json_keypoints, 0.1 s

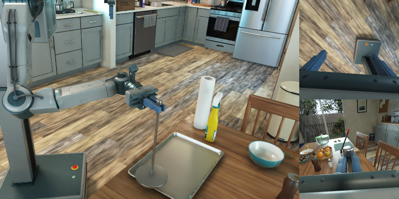R 564 -671 342, 50 -86 -5, -87 -50 0, 9. L 451 377 470, 0 0 -100, 0 -100 0, 110. Camera 379 -1378 728, 18 88 -44, 98 -17 6
{"right": {"points": [504.1, -567.4, 348.2, 576.9, -663.7, 341.9, 551.4, -678.5, 341.7]}, "left": {"points": [451.0, 376.6, 590.3, 450.7, 311.9, 470.2, 450.8, 441.9, 470.4]}}

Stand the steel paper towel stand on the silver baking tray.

{"right": {"points": [551.8, -531.2, 340.4, 631.6, -621.2, 334.5, 615.6, -633.2, 334.5]}, "left": {"points": [450.5, 377.4, 590.2, 450.4, 312.4, 470.2, 450.4, 442.4, 470.2]}}
